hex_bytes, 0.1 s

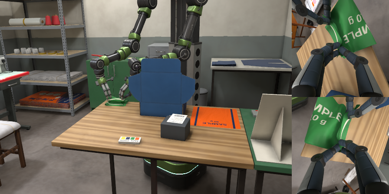R -266 495 1622, 38 79 -48, 23 -58 -78, 0, tips 0 -6 146, 12 4 148, -12 5 148. L -166 494 1604, -57 79 -22, 60 58 55, 0, tips 0 5 147, 12 -8 148, -12 -8 148. Base. Camera 1344, -1 30 96, 100 2 0

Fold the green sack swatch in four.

7F580880F800800800FFF8007C081A80085282180084C8187F27FE811800800800FFF8008558208007BA8108007BF80C800800800
